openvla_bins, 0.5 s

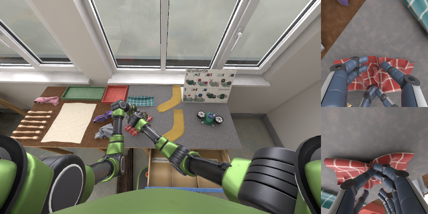R -158 136 920, -22 46 86, -59 64 -49, 0, tips 0 -6 146, 12 7 146, -12 6 148. L -222 84 950, -3 56 83, 78 -51 37, 30, tips 0 24 145, 12 -23 146, -12 -23 146. Base. Head 0 57. Camera 1651, 0 -54 -84

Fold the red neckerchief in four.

128 128 128 128 128 128 0 128 128 128 128 128 128 128 128 128 128 131 134 133 135 145 61 128 128 128 128 128 128 128 128 128 128 128 128 128 128
